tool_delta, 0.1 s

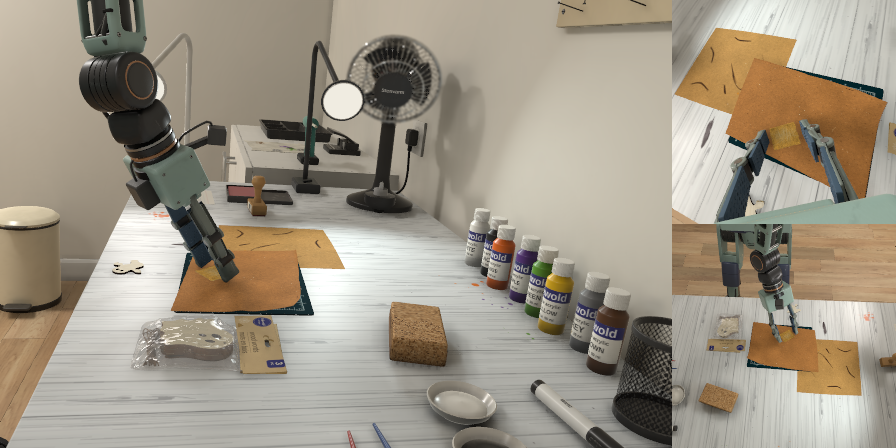R -150 295 829, 36 87 34, 68 0 -73, 57. Camera 322, 3 26 96, 100 -10 0

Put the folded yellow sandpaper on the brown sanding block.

R500500500500499500499
